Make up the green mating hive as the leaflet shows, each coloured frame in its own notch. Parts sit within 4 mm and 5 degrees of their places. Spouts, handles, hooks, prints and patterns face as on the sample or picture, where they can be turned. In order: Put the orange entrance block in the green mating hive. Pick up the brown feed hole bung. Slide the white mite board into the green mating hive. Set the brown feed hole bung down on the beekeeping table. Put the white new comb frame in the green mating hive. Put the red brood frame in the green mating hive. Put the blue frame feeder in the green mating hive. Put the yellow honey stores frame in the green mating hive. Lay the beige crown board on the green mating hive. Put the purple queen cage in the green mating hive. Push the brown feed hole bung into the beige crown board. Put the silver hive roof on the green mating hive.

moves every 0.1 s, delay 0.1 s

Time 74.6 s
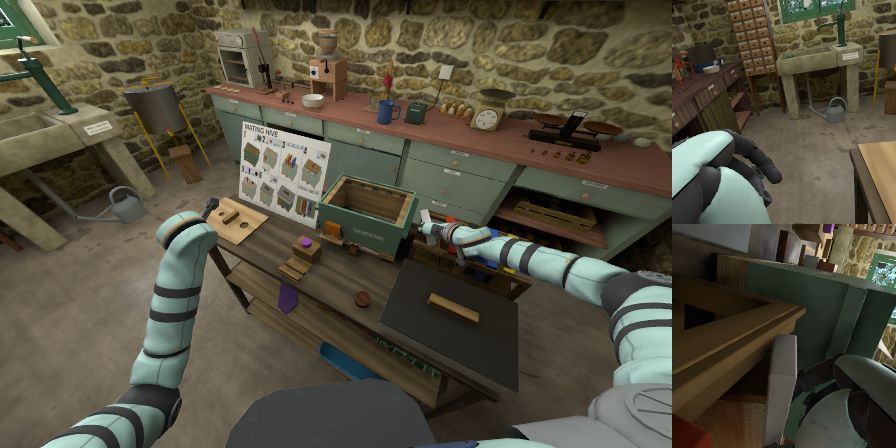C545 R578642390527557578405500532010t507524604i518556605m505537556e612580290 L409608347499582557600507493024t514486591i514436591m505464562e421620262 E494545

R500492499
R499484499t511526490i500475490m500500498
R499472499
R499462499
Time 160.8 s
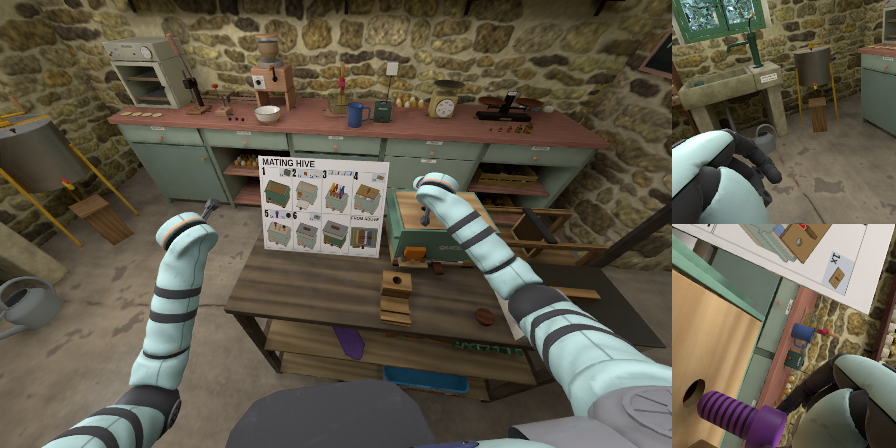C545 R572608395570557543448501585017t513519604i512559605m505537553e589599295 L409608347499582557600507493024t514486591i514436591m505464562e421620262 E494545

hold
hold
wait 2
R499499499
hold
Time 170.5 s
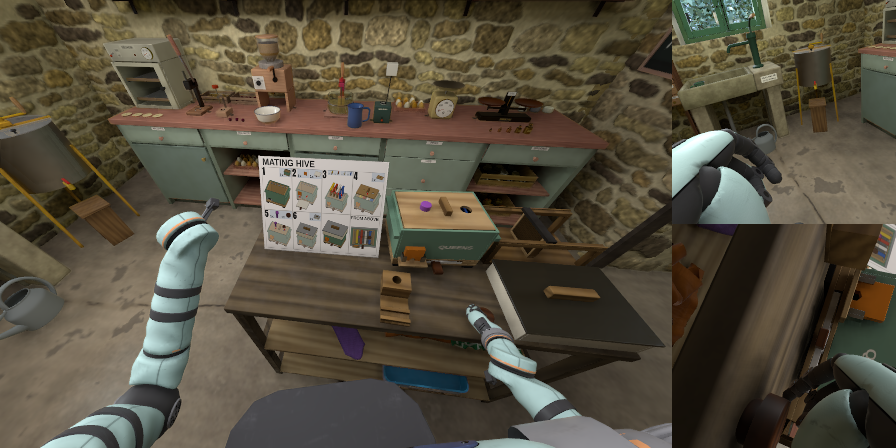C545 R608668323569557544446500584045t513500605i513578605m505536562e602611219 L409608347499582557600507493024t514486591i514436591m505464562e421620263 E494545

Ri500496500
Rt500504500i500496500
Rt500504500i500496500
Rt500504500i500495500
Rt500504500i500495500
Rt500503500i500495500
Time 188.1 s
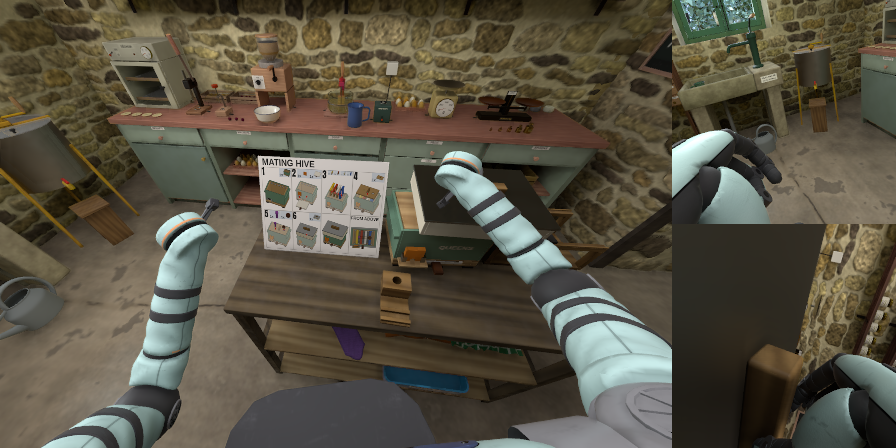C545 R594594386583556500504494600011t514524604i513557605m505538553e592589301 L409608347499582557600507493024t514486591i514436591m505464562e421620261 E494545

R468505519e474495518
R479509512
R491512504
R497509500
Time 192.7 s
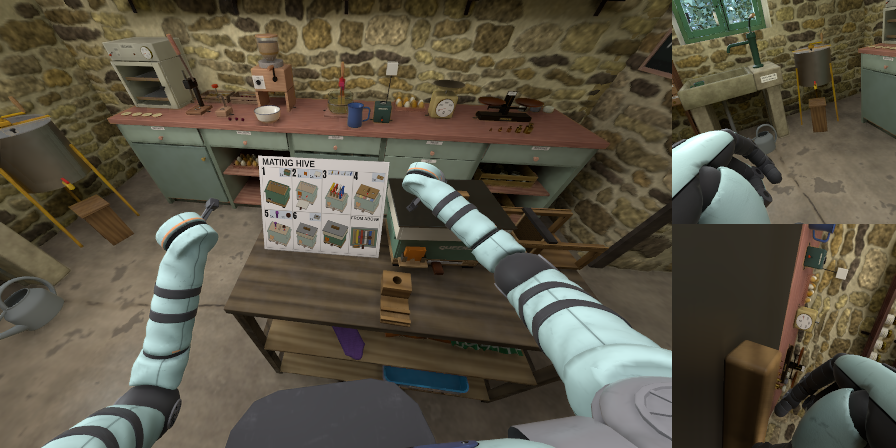C545 R585604395583556501501496600019t514518604i513563605m505537554e583589307 L409608347499582557600507493024t514486591i514436591m505464562e421620262 E494545

R492469485t499483500i499517500m500499506
R486473475t500483500i500518500m500500505
R482480465t500483499i500516498m500500504
R478485458t500487498
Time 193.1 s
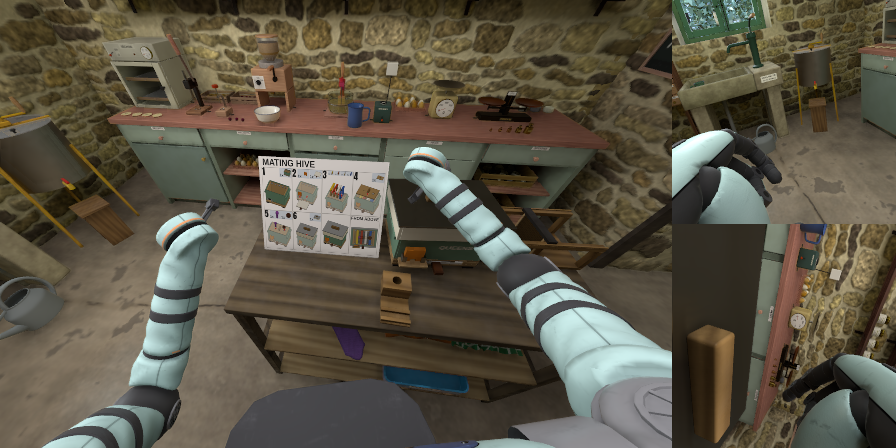C545 R579593385583556502500496600052t513497605i513585605m505536561e583592304 L409609347499582557600507493024t514486591i514436591m505464562e421620261 E494545

R476487455
R476487455499501499500
R477488457t500498500
R480490462
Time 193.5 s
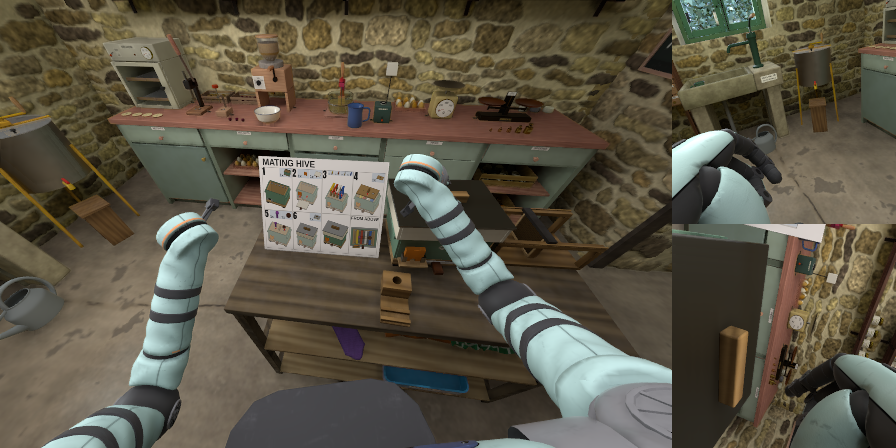C545 R569588366583556502500496600059t513490603i513585605m505536562e574604298 L409609347499582557600507493024t514486591i514436591m505464562e421620262 E494545

R485492472
R490495482
R496497490
hold
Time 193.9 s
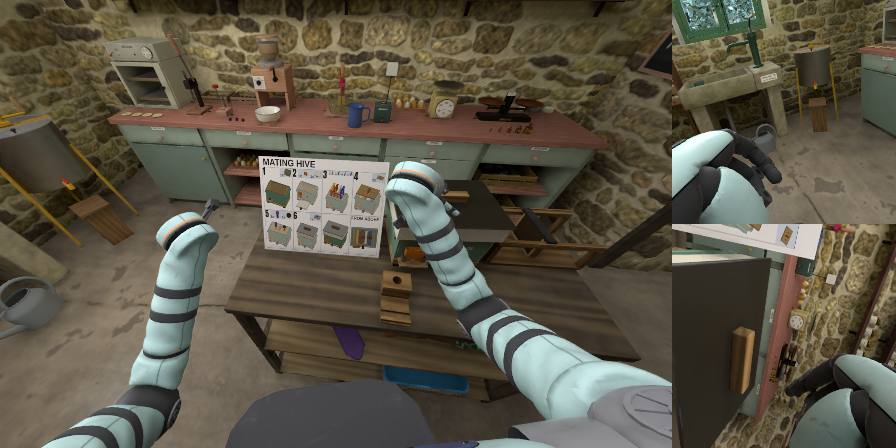C545 R565586358583556502500497600060t513489603i513585605m505536562e568608296 L409609347499582557600506493024t514486591i514436591m505464562e421620262 E494545

hold
hold
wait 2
R500499499
R500500500
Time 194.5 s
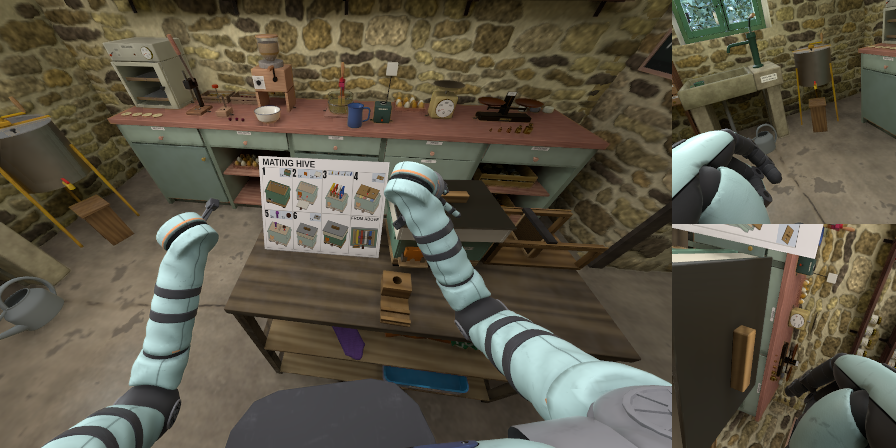C545 R565586358583556501501497600060t513489603i513585605m505536562e567608296 L409609347499582557600507493024t514486591i514436591m505464562e421620262 E494545

hold
hold
hold
hold
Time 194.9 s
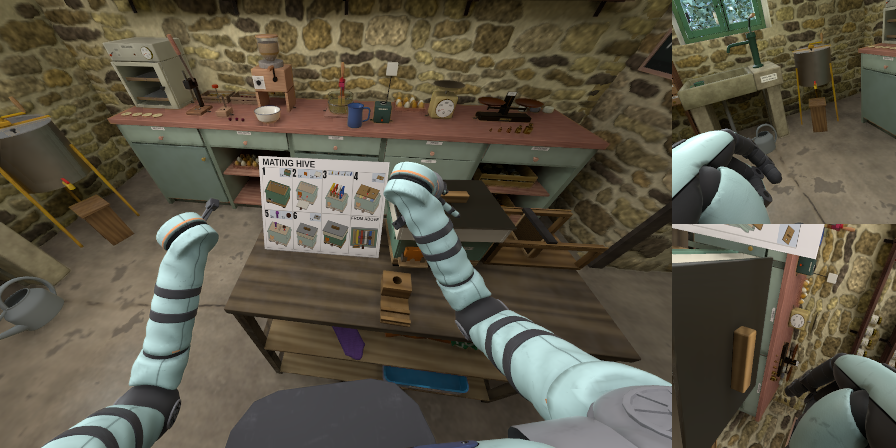C545 R565586358583556501501497600060t513489603i513585605m505536562e567608296 L409609347499582557600507493024t514486591i514436591m505464562e421620262 E494545

hold
hold
hold
hold
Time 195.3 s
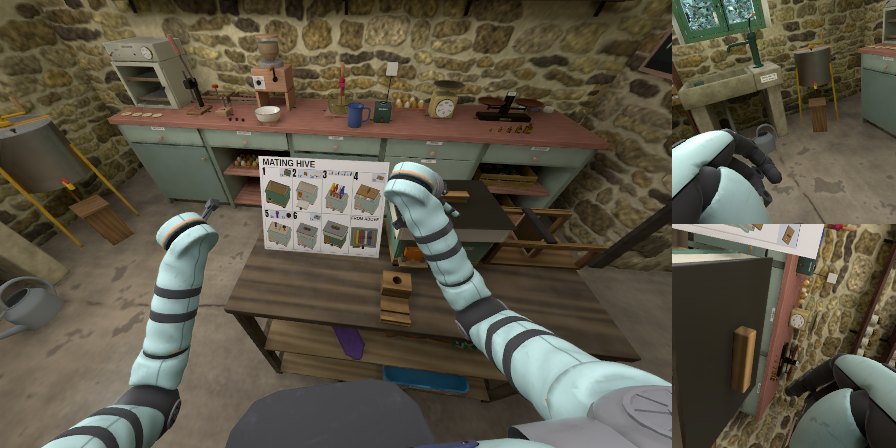C545 R565586358583556501501497600060t513489603i513585605m505536562e567608296 L409609347499582557600507493024t514486591i514436591m505464562e421620262 E494545

hold
hold
hold
hold
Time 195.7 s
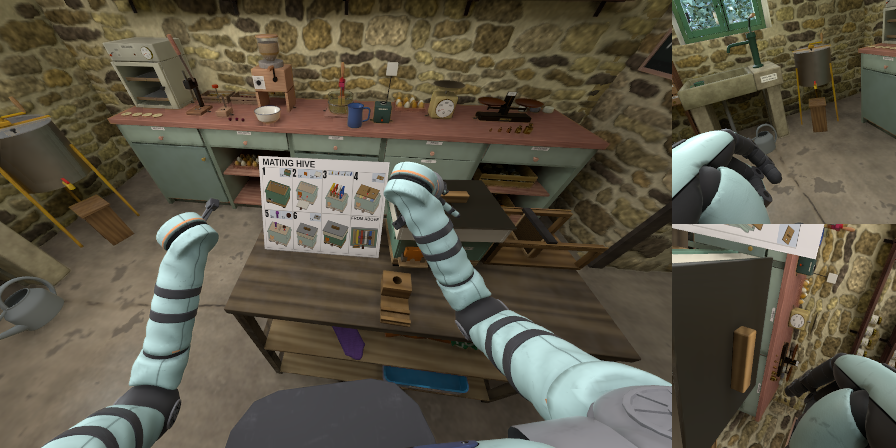C545 R565586358583556501501497600060t513489603i513585605m505536562e567608296 L409609347499582557600507493024t514486591i514436591m505464562e421620262 E494545

done
